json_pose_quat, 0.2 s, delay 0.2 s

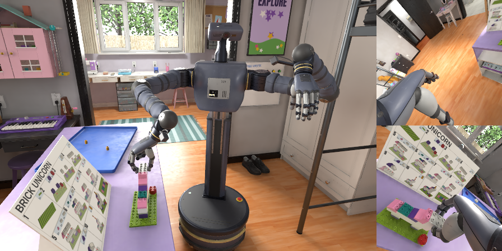R 659 -246 142, 1 -1 -100, 32 -95 1, 30, tips 15 23 124, 23 68 126, 6 68 125, -10 43 56, -22 42 51. L 526 308 372, 0 0 -100, -100 0 0, 96, tips 15 12 123, 21 -106 124, 4 -106 125, -13 -107 122, -28 -104 102. Base. Camera 1354 74 614, -91 -18 -36, -20 98 0
{"right": {"position": [0.659, -0.246, 0.142], "rotation": [0.004, 0.987, 0.163, 0.004], "gripper": 0.030, "thumb": [0.015, 0.023, 0.124], "index": [0.023, 0.068, 0.126], "middle": [0.006, 0.068, 0.125], "ring": [-0.010, 0.043, 0.056], "little": [-0.022, 0.042, 0.051]}, "left": {"position": [0.526, 0.308, 0.372], "rotation": [0.000, 0.707, -0.707, 0.000], "gripper": 0.096, "thumb": [0.015, 0.012, 0.123], "index": [0.021, -0.106, 0.124], "middle": [0.004, -0.106, 0.125], "ring": [-0.013, -0.107, 0.122], "little": [-0.028, -0.104, 0.102]}, "base": [0.000, 0.000, 0.000]}

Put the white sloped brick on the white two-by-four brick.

{"right": {"position": [0.659, -0.246, 0.157], "gripper": 0.052, "thumb": [0.015, 0.012, 0.124], "index": [0.023, 0.080, 0.125], "middle": [0.006, 0.079, 0.125], "ring": [-0.010, 0.042, 0.059], "little": [-0.021, 0.040, 0.057]}, "left": {"position": [0.526, 0.309, 0.372]}}
